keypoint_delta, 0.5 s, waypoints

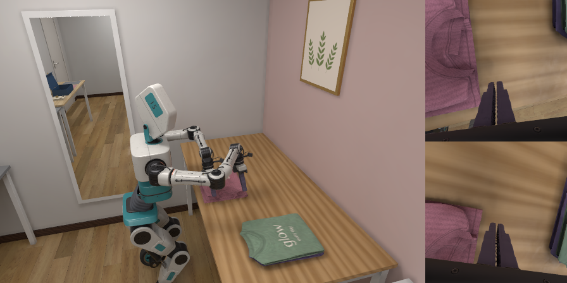R 166 968 1360, 20 96 -21, 23 -25 -94, 3. L -20 969 1315, 16 96 -22, 23 -25 -94, 4. Base. Camera 1050, -1 43 90, 100 3 0

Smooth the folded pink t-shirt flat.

R506502506489506520495502496 L500503504492501497492503519 B500500500
